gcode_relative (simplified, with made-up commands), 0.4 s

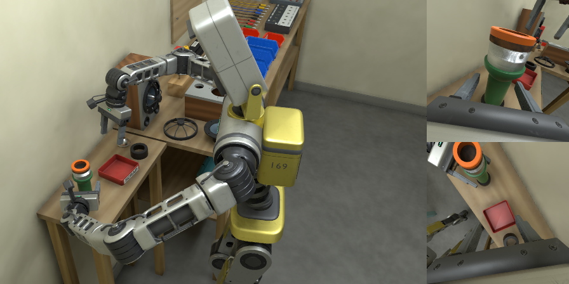R 485 -125 1037, 14 18 -97, 84 -54 3, 72. L 544 18 928, 23 -94 -24, -97 -24 0, 76. Base. Camera 34 1005 1960, 7 -78 -62, -99 -13 4

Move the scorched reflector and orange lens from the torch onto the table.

T1 G91 G1 X34.9 Y86.2 Z22.4 A4.5 B-2.0 C-7.5 S72.3
